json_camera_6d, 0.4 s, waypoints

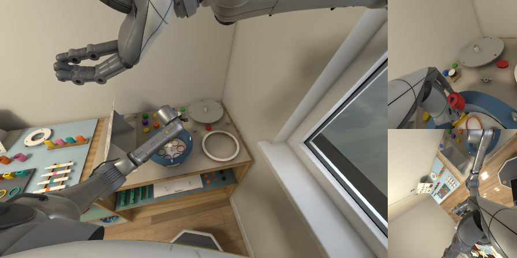R -175 -132 169, -92 10 -38, -28 52 81, 104, tips 9 -10 133, 25 112 135, 6 113 135, -11 113 131. L -112 -15 872, 0 64 77, 6 77 -64, 23, tips 14 -23 134, 16 -75 135, 7 -48 68, -12 -47 60. Base. Camera 1629, 0 -65 -76
{"right": {"position": [-0.175, -0.132, 0.169], "rotation": [-0.284, -0.848, 0.448, -0.279, 0.520, 0.807], "gripper": 0.104, "thumb": [0.009, -0.010, 0.133], "index": [0.025, 0.112, 0.135], "middle": [0.006, 0.113, 0.135], "ring": [-0.011, 0.113, 0.131]}, "left": {"position": [-0.112, -0.015, 0.872], "rotation": [0.998, -0.044, 0.035, 0.056, 0.765, -0.641], "gripper": 0.023, "thumb": [0.014, -0.023, 0.134], "index": [0.016, -0.075, 0.135], "middle": [0.007, -0.048, 0.068], "ring": [-0.012, -0.047, 0.060]}, "base": [0.000, 0.000, 0.000]}

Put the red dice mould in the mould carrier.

{"right": {"position": [-0.175, -0.132, 0.168], "rotation": [-0.283, -0.848, 0.448, -0.279, 0.520, 0.807], "gripper": 0.104, "thumb": [0.009, -0.010, 0.133], "index": [0.025, 0.112, 0.135], "middle": [0.007, 0.113, 0.135], "ring": [-0.011, 0.113, 0.131]}, "left": {"position": [-0.082, 0.048, 0.819], "rotation": [0.992, -0.096, 0.083, 0.127, 0.753, -0.646], "gripper": 0.007, "thumb": [0.013, -0.035, 0.132], "index": [0.018, -0.063, 0.132], "middle": [0.007, -0.048, 0.068], "ring": [-0.012, -0.047, 0.060]}, "base": [0.000, 0.000, 0.000]}
